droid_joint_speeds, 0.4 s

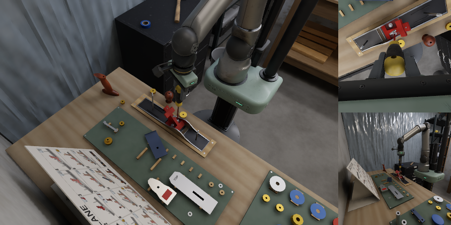R joints 6 2 -1 121 0 57 14, 408 -44 1025, 0 0 -100, -35 -94 0, 31. Torso joints 482. Base. Camera 846 237 1639, -46 -34 -82, -62 78 3

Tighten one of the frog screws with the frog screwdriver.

[-0.04, 0.00, -0.03, 0.00, -0.01, 0.00, 2.07, 0.80, 0.000, 0.000, 0.000, 0.000]
